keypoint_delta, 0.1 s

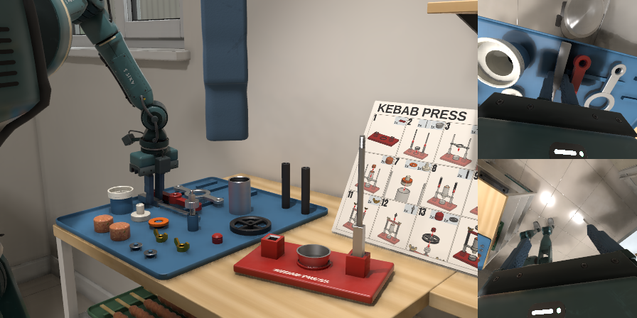R -9 43 326, 0 100 0, 3 0 -100, 110. L -217 401 1257, -7 99 8, 73 0 69, 16. Base. Camera 425, -1 24 97, 100 2 0

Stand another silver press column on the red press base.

R500499501 L498498499492500494505500505 B500500500
